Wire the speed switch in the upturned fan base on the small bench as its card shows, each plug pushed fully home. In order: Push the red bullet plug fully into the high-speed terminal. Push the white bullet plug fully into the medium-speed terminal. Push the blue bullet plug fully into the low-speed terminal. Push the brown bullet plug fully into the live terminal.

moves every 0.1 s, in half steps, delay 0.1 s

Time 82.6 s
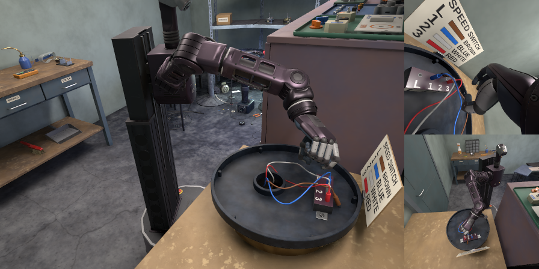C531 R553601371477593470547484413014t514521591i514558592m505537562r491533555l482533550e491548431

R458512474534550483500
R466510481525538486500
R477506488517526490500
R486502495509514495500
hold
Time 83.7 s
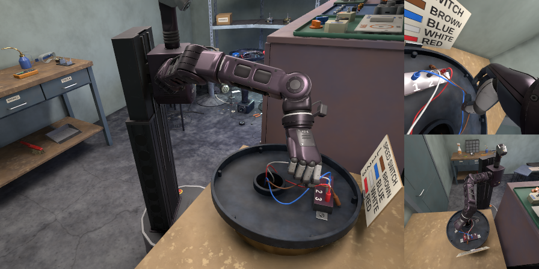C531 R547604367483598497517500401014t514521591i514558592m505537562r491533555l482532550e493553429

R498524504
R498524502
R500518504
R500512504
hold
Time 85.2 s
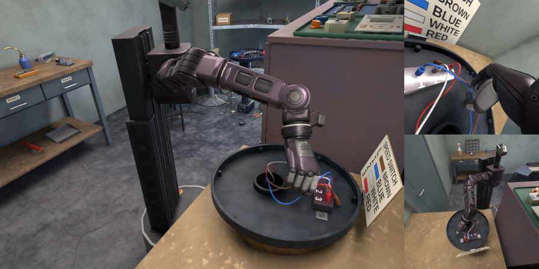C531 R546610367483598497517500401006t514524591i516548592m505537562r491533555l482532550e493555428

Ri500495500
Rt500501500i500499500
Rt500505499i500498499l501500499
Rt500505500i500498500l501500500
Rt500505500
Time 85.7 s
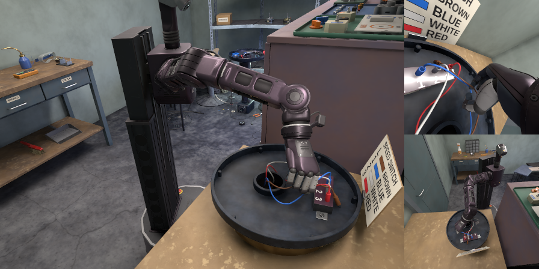C531 R547610367483598497517500401002t514526590i516544591m505537562r491533555l482532550e493555428

Rt500505500i500498500
Rt500505500
Rt500505500
Rt500505500
Rt500505500
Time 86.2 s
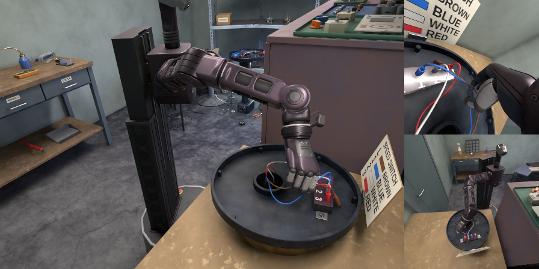C531 R547610367483598497517500401000t514531591i516542592m505537562r491533555l482532550e493555428

Rt500505500
Rt501502498i501497498
Rt501502498m500500498r500501498l500500498
Rm500500497r500500498
R500494502r500500497
R500490502m500500497r500500498l500501498
R504480502i500496498
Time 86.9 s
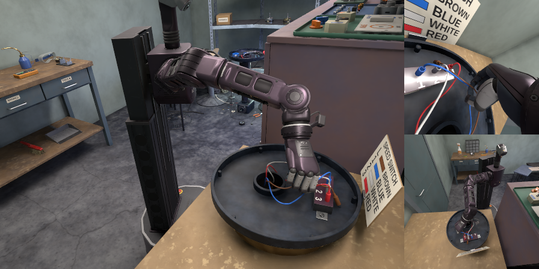C531 R547610367483598497517500401000t515533591i517542591m505537559r492533553l482532548e493555428

R506474505t501505497i501494497r500501499
R508470505t501508496i501492495m500500498r500501498l500501498
R510468503i501492495m500500497r500500498
R512470501r500500498
R514472503m500500498r500500498l500501498
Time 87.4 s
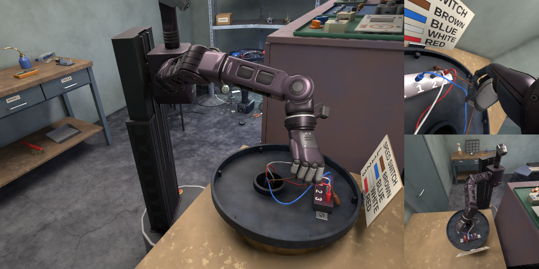C531 R548604367483598497517500401000t514534590i517541591m506537556r492534551l482534546e495554430

R514472503m500501498r500501498
R514472503
R510478503r500501498l500500499
R508486503
Rr500501499
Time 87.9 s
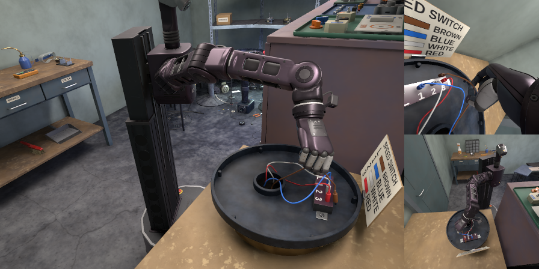C531 R552598367483598497517500401000t514534590i517541591m506538553r492535548l481535544e500554432

hold
R498498504
Rm500500499
hold
hold
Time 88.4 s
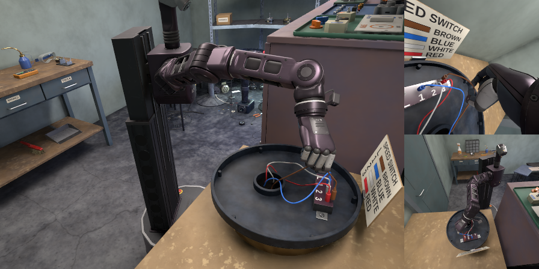C531 R552597367483598497517500402000t514534590i517541591m506538553r492536547l481535543e501554433

R496498500
R494500495
R491504489
R486506483
R482506482
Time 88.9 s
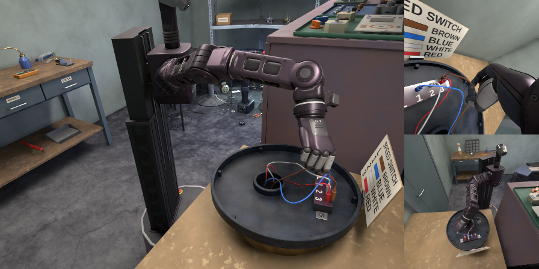C531 R551598365483598497517500402000t514534590i517541591m506538552r492536547l481535543e501555432

R479504484
R475502486
R471502489
R471502491
R470502495
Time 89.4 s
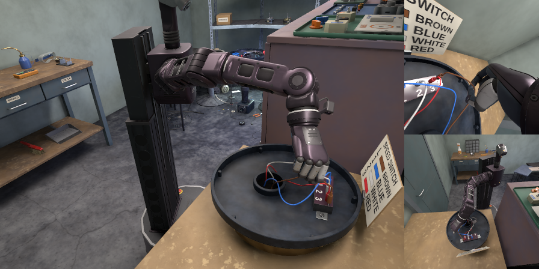C531 R547599361483598497517500401000t514534590i517541591m506538552r492536547l481535543e498556430

R470502495
R472500495e469504487
R478500496
R486500501
hold
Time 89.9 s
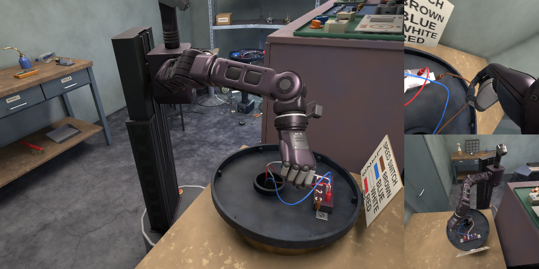C531 R540600359483598497517500401000t514534590i517541591m506538552r492536547l481535543e490555427

R498498504
hold
hold
hold
hold
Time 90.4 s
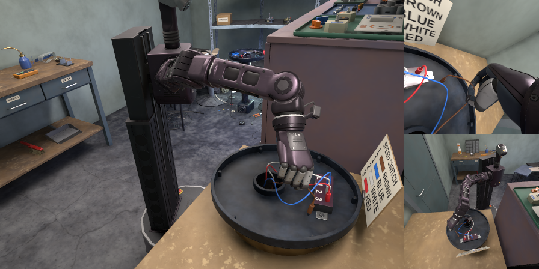C531 R539600359483598497517500401000t514534590i517541591m506538552r492536547l481535543e490555427

hold
hold
hold
hold
hold
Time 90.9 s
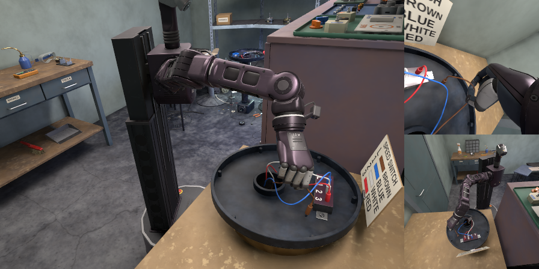C531 R539600359483598497517500401000t514534590i517541591m506538552r492536547l481535543e490555427

hold
R494500499500504500500
R488502497500508498500
R481506492500514496500
R473508491501520494500
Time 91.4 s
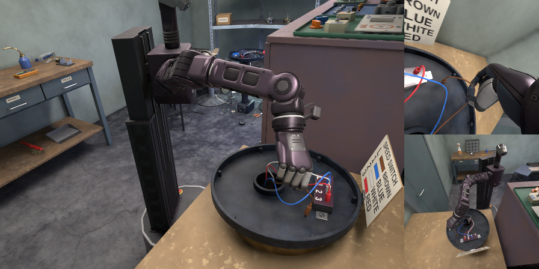C531 R539600358483599498515500401000t514534590i517541591m506538552r492536547l481535543e490556427

R466512495501524492500
R464514503499524492500
R465518511499522494500
R468520517499520492500
R470520519499518492500e464490495
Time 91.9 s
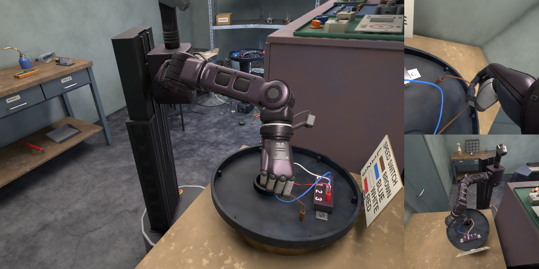C531 R531604357489599500496500400000t514534590i517541591m506538552r492536547l481535543e484556425

R470522519499518492500e466490497
R472522519499516492500t502508496e468496495
R476526520499514492500e470496497
R478528520499512492500e476492500
R478528520499512492500e476494500
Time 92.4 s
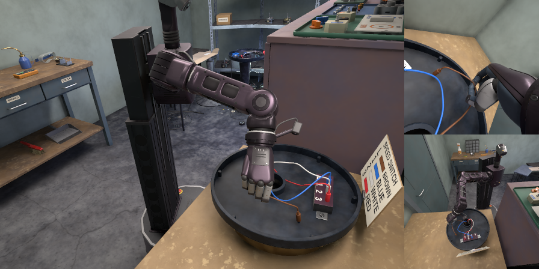C531 R524611362497600500480499402000t514534590i517541591m506538552r492536547l481535543e474553424

R480528520499512492500
R482528520499512490500
R484530519497512490500
R484528517497510492500
R489522513499508494500
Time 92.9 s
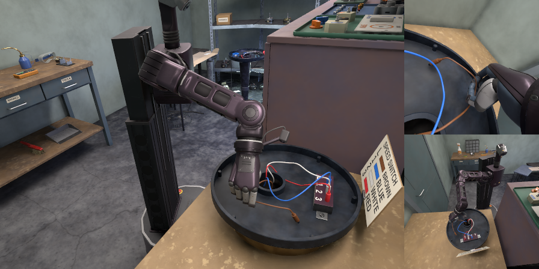C531 R520618366505600499471500404000t514534590i517541591m506538552r492536547l481535543e468553423

R493514509498504496500
R498506504
hold
hold
hold
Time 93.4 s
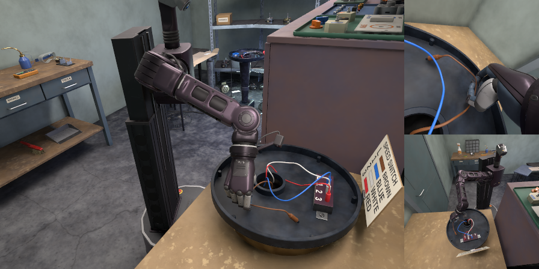C531 R519621367508600497468500405000t514534590i517541591m506538552r492536547l481535543e466554423

hold
hold
R500500504
hold
hold
